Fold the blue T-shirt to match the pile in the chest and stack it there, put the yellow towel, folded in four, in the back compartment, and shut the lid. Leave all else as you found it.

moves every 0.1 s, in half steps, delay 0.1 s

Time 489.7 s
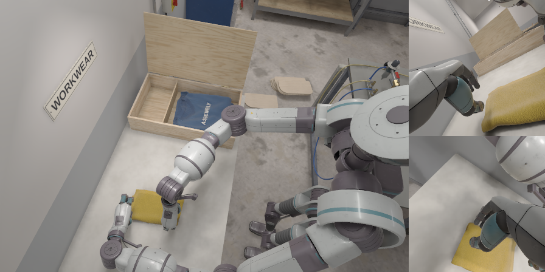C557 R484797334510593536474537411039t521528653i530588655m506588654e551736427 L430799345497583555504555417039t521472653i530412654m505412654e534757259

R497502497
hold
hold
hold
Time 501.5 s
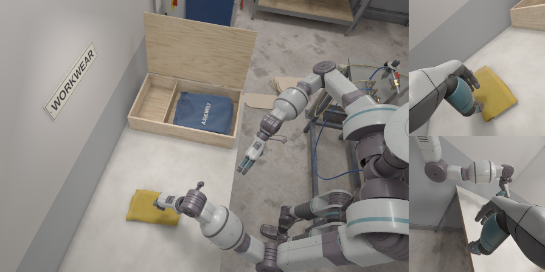C557 R573791396480595477439469427064t521516653i530600655m505601655e679731507 L478789342500600500595500469039t521472653i530412654m505412654e589793284

L524550504501502503500t500505500i500495500m500495500e530516464
L522544503t500502500i500498500m500498500e534518482
L521548505t500504500i500496500m500496500
L519544507501500503500t500502500i500499500m500499500
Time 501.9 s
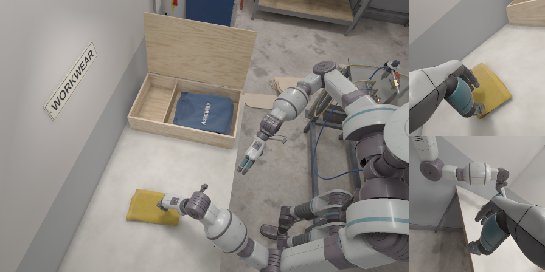C557 R573791395480595477439469427064t521516653i530600655m505601655e679731507 L483799343499600500595501468048t521476653i530408654m505408654e595797279

L515538505t500505500i500495500m500496500
L514536503t500502500i500499500m500499500
L513532500t500504500i500496500m500496500
L511532499501500503500t500501500i500499500m500498500
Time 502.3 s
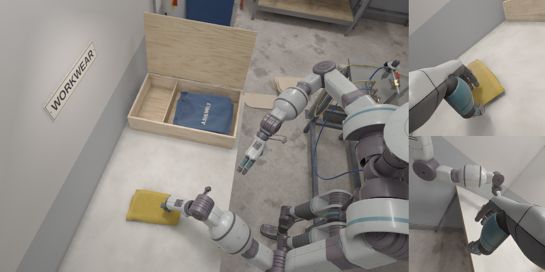C557 R573791396480595477439469427064t521516653i530600655m505601655e679731507 L486807344498600501595502468054t521480653i530405654m505405654e601800278

L508530501t501504500i500495500m501495500
L508528501
L506518500m500498500
hold
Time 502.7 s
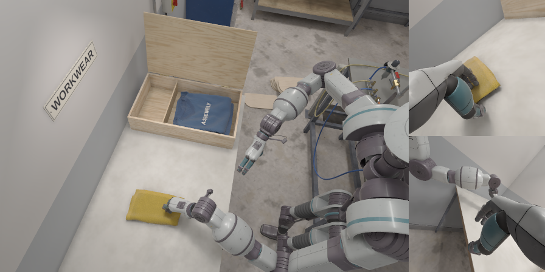C557 R573791396480595477439469427064t521516653i530600655m505601655e679731507 L487813344496600501595504468062t521483653i530401654m506400654e604802277

Lt500501500
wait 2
L500502500i499500501
L500504500
L500506500
hold
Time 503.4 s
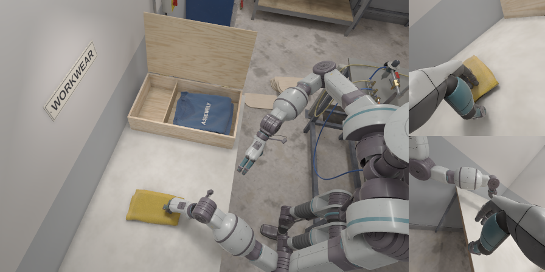C557 R573791396480595477439469427064t521516653i530600655m505601655e679731507 L488814344496600501595504468064t522484653i529400655m506400654e605802277

L500504500
hold
L502502501m501500500
L504502499i501500499
L510504497
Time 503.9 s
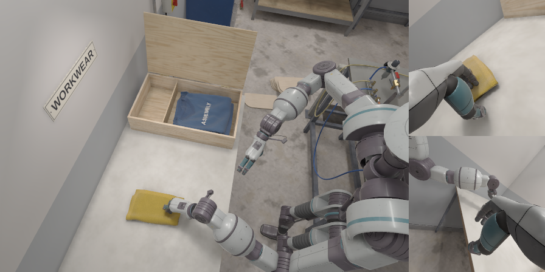C557 R573791396480595477439469427064t521516653i530600655m505601655e679731507 L488814344496600501595504468064t522484653i529400655m506399654e606802277

L515502494
L520502490i500501500m500501500
L525504488
L532504486
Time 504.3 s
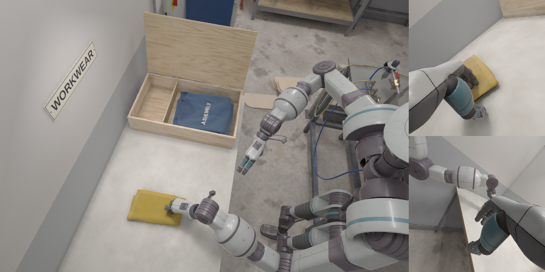C557 R573791396480595476439469427064t521516653i530600655m505601655e679731507 L491815343496600501595504468065t522484653i530399654m506399654e609803275

L539502484i500502500m499502500
L545504480
L545504480
L547506480500502500500
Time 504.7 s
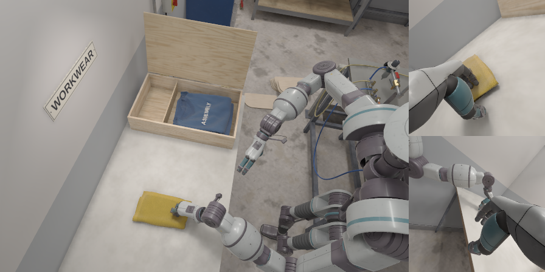C557 R573791396480595476439469427064t521516653i530600655m505601655e679731507 L498815339496600501595505469064t522484653i530400654m506399654e614805272

L549504481
L550504479
L548506478i500501501
L547506480501500498500
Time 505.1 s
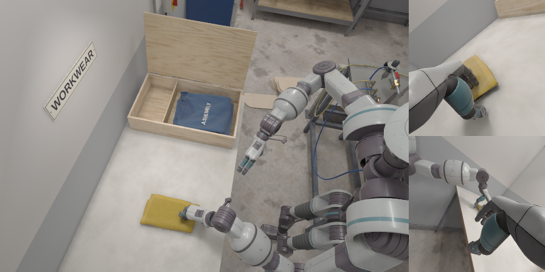C557 R573791396480595476439469427064t521516653i530600655m505601655e679731507 L509815334495600501595506468064t522484653i530400654m506399654e626807265

L549506481
L551506482i499502500
L550506484500500500500
L550506484
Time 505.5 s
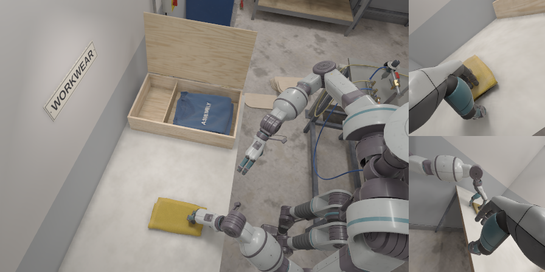C557 R573791396480595476439469427064t521516653i530600655m505601655e679731507 L519815330494600502595506468064t522484653i529399655m505399654e636808260

L551506486
L551506486m501502500
L551508486501500498500i501502499
L551508486
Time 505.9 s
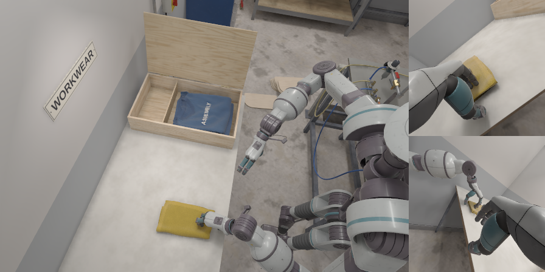C557 R573791396480595476439469427064t521516653i530600655m505601655e679731507 L529816327493600502594508468064t522484653i529399655m506399654e646807255

L551506486500500500500
L551506486
L551508486i500502500
L550508485m500503500
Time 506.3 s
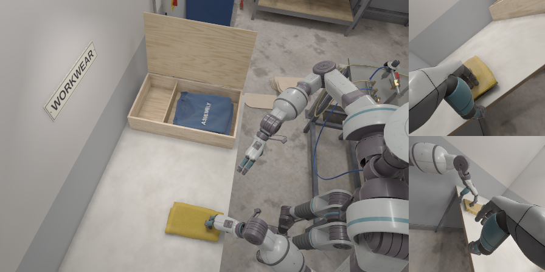C557 R573791396480595476439469427064t521516653i530600655m505601655e679731507 L540816324491600503594509468064t522484653i530400654m506399654e657806251

L547508487501500498500
L539508490
L532508492500500500500
L528508493
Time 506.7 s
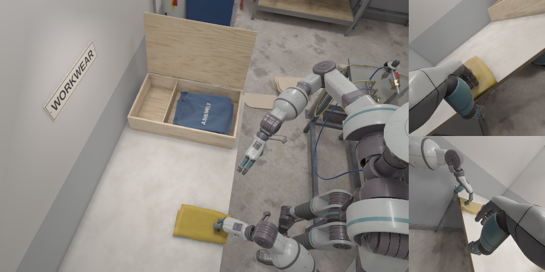C557 R573791396480595476439469427064t521516653i530600655m505601655e679731507 L548816322490599503594511468064t522484653i530400654m506400654e667804248

L525508494i500502501m499502501
L517506495
hold
Lm500503500
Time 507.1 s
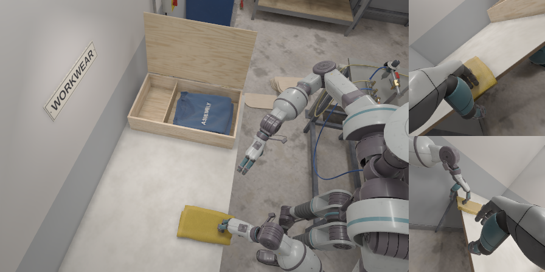C557 R573791396480595476439469427064t521516653i530600655m505601655e679731507 L552816321489599503594512468064t522484653i530399655m505399655e671803246

hold
Lm500503499
hold
L500500500501500503500
L502500501502500505500i500503499
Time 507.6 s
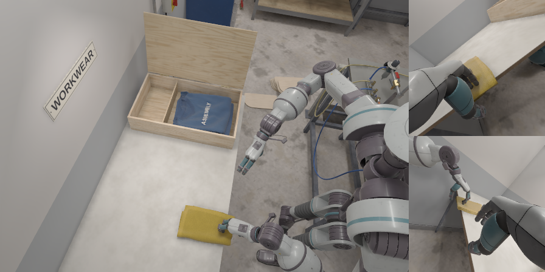C557 R573791396480595476439469427064t521516653i530600655m505601655e679731507 L552816321488599504594513468063t522484653i530400655m506400654e671803246

L504502499505500510500m500503500
L504502499509498518500
L506504500509498524500t500499500
L506508502510498527500
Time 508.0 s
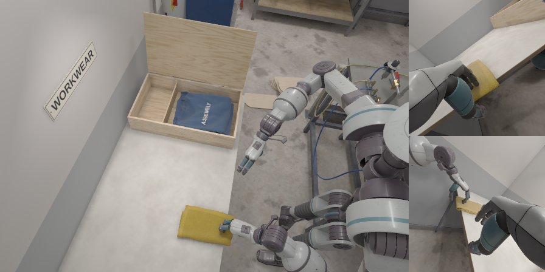C557 R573791396480595476439469427064t521516653i530600655m505601655e679731507 L552816321476597508592525470061t522484653i530403654m506403654e681801245

L506512502511498529500i500499500m501500500
L504512501511498529500t500499500m500499500
L504512501509498529500t500499500
L502512501509498529500
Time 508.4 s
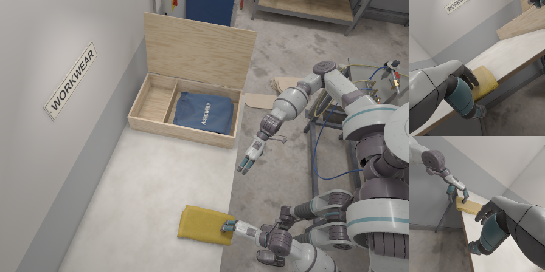C557 R573791396480595476439469427064t521516653i530600655m505601655e679731507 L552818321457589514585545474060t522483653i530402654m506402654e696797249

L502512501508498530500
L502514501508498530500t500496500i500503500m500501500
L502514501509498529500t500498500i500502500
L499512502509498529500t500495500i500503500
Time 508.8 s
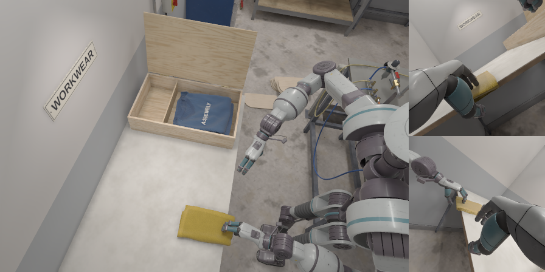C557 R573791396480595476439469427064t521516653i530600655m505601655e679731507 L552820321439577518574564478057t522481653i530404654m506403654e709794257

L499512502509498529500t499500500i500500501
L499512502509498529500t500498500i500501500m500501500
L498510499509498529500t500501500m501500500
L497510501507498528500m500501500
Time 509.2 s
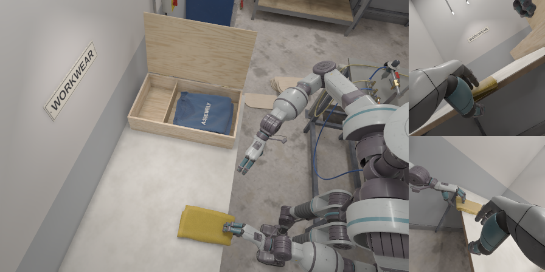C557 R573791396480595477439469427064t521516653i530600655m505601655e679731507 L551821322424561522558579484054t522479653i530405654m506404654e715794270

L497510501507498523500m500501500
L497506501504498514500
hold
L500502500500500500500t500499500
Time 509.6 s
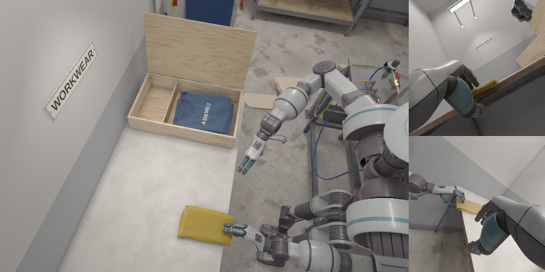C557 R573791396480595477439469427064t521516653i530600655m505601655e679731507 L550822322417551523549586487055t522480653i530405654m506404654e715795277

L501502498
Lt500498500i500502500m500502500
L498498499502500501500i500501500m500501500
L496494501501500503500t500491499i500506500m500503500
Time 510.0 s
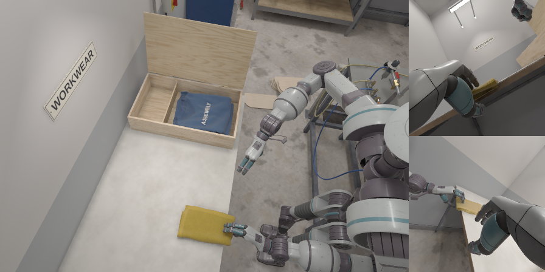C557 R573791396480595477439469427064t521516653i530600655m505601655e679731507 L550822322417551523549586487052t522478653i530406654m506406654e715795277

L496494501t500499500i500501500m500502500
L496494501t500497500i500503500m500505500
L497494501t500498500i500504500m500505500
L497492501t500494500i500507500m500506500
